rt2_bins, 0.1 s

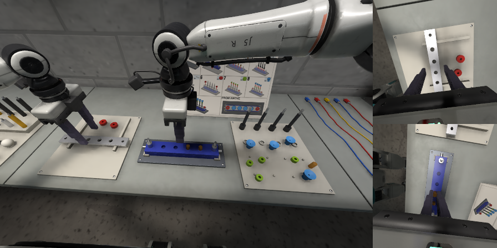R 409 40 103, -1 -1 -100, 100 0 -1, 12. L 436 377 58, 0 0 -100, 100 0 0, 60. Base. Head 3 47. Camera 149 5 445, 68 4 -74, 6 -100 0

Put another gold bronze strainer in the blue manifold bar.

0 128 131 121 128 128 128 254 128 128 128 128 128 128 136 128 128 128 128 128
